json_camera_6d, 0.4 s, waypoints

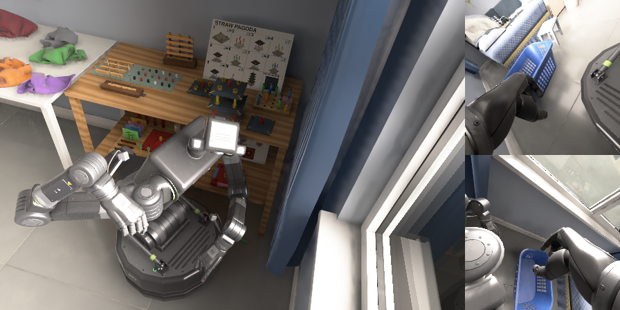R -283 207 983, -8 71 70, 87 39 -30, 23, tips 15 20 125, 15 73 125, 7 44 74, -10 40 66, -22 39 59. L -114 448 1385, -18 69 70, 73 -39 57, 14, tips 3 -24 125, 18 -62 107, 6 -43 74, -10 -40 67, -31 -94 108. Base. Camera 1757, 8 -71 -70
{"right": {"position": [-0.283, 0.207, 0.983], "rotation": [0.487, -0.583, 0.651, 0.870, 0.393, -0.299], "gripper": 0.023, "thumb": [0.015, 0.020, 0.125], "index": [0.015, 0.073, 0.125], "middle": [0.007, 0.044, 0.074], "ring": [-0.010, 0.040, 0.066], "little": [-0.022, 0.039, 0.059]}, "left": {"position": [-0.114, 0.448, 1.385], "rotation": [-0.660, -0.615, 0.431, 0.729, -0.387, 0.565], "gripper": 0.014, "thumb": [0.003, -0.024, 0.125], "index": [0.018, -0.062, 0.107], "middle": [0.006, -0.043, 0.074], "ring": [-0.010, -0.040, 0.067], "little": [-0.031, -0.094, 0.108]}, "base": [0.000, 0.000, 0.000]}

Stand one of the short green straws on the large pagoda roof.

{"right": {"position": [-0.283, 0.207, 0.983], "rotation": [0.487, -0.583, 0.651, 0.870, 0.393, -0.299], "gripper": 0.023, "thumb": [0.015, 0.020, 0.125], "index": [0.015, 0.074, 0.125], "middle": [0.007, 0.044, 0.074], "ring": [-0.010, 0.040, 0.066], "little": [-0.021, 0.039, 0.059]}, "left": {"position": [-0.084, 0.538, 1.461], "rotation": [-0.924, -0.367, 0.107, 0.340, -0.662, 0.667], "gripper": 0.014, "thumb": [0.004, -0.024, 0.125], "index": [0.018, -0.062, 0.107], "middle": [0.007, -0.043, 0.074], "ring": [-0.010, -0.041, 0.066], "little": [-0.031, -0.094, 0.108]}, "base": [0.000, 0.000, 0.000]}
